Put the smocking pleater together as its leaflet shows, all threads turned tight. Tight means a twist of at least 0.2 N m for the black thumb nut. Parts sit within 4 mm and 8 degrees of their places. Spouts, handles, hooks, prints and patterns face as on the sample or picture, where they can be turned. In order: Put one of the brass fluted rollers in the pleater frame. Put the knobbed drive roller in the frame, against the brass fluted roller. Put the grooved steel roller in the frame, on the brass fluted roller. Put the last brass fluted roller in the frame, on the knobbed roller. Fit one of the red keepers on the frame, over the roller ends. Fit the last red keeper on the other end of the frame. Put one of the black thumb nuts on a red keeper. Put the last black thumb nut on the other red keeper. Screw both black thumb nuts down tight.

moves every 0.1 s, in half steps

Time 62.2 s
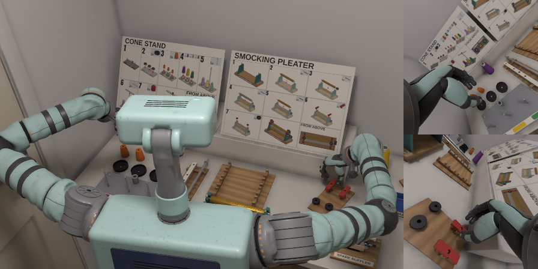C538 R583784533500600500428500569026t513520604i520558605m505559605e589733448 L420731550500600500460500408025t513480604i520442605m506442605e352688483

R499532497
R499522497
R499510497500498500500
hold
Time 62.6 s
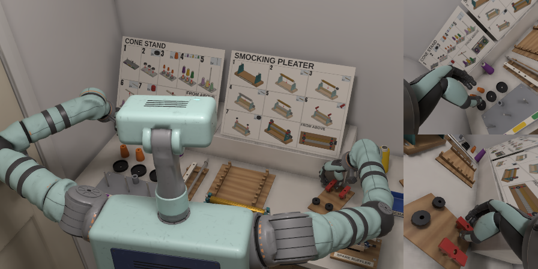C538 R583788533500600500427500568026t513520604i520558605m505559605e587735449 L420731550500600500460500408025t513480604i520442605m506442605e352688483

hold
Rt500502500i500498500m500498500
Rt500505500i500496500m500496500
Ri500496500m500496500
Rt500504500i500496500m500496500
Rt500504500i500496500m500496500
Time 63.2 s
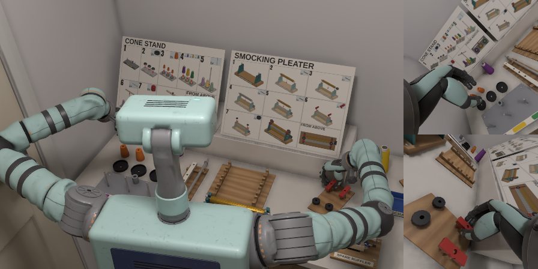C538 R583788533500600500427500568018t513524604i520554605m505555605e587735449 L420731550500600500460500408025t513480604i520442605m506442605e352688483

Ri500496500m500496500
Rt500504500i500495500m500496500
Rt500499500i500495500m500495500
Rt500502499i500499499m500499499
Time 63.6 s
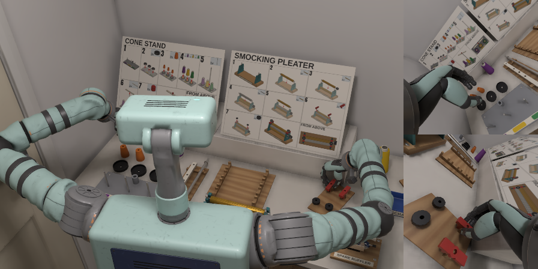C538 R583788533500600500427500568012t513526605i520550606m505551605e587735449 L420731550500600500460500408025t513480604i520442605m506442605e352688483

Rt501509497i499498498m500497498
Rt502517495i499496498m500496498
Rt502517494i499494498m500494497
Rt501515495
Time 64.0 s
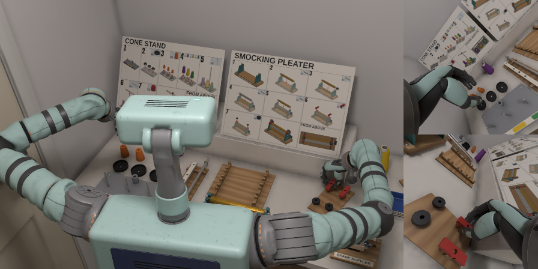C538 R583788533500600500427500568010t513529604i520551605m506551605e587735449 L420731550500600500460500408025t513480604i520442605m506442605e352688483

Ri499492498m499492497
hold
hold
hold
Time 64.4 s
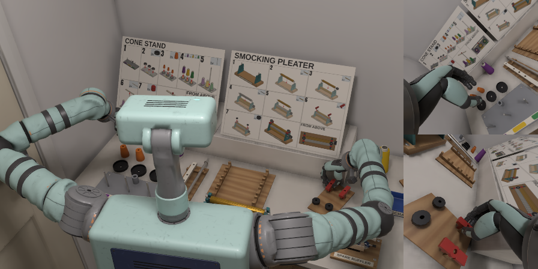C538 R583788533500600500427500568009t513529604i520550605m505551605e587735449 L420731550500600500460500408025t513480604i520442605m506442605e352688483

hold
R501494498
R501476498
R499454497
R496434494500496500500
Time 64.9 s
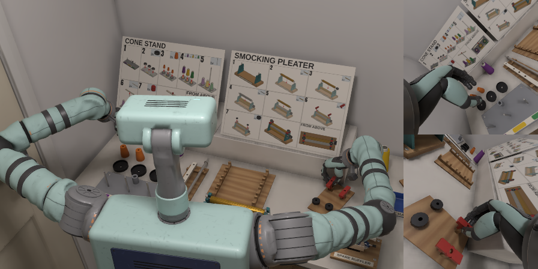C538 R583783533500600500427500568009t513529604i520550605m505551605e589733448 L421731550500600500460500408025t513480604i520442605m506442605e352688483

R489422490500492500500
R463430473500488500500
R433448453499486502500
R418462443499488502500
